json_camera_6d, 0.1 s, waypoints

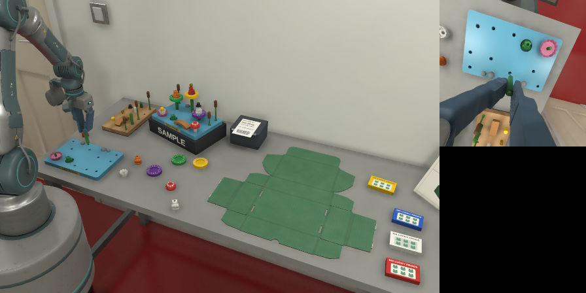R -509 -67 1483, 0 81 59, -90 -25 35, 11. Base. Camera 901, -1 -82 -57
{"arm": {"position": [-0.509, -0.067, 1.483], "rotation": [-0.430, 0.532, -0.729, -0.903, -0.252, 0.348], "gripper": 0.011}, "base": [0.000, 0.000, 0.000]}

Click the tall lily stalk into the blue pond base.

{"arm": {"position": [-0.509, -0.065, 1.486], "rotation": [-0.429, 0.532, -0.730, -0.903, -0.252, 0.348], "gripper": 0.000}, "base": [0.000, 0.001, 0.000]}
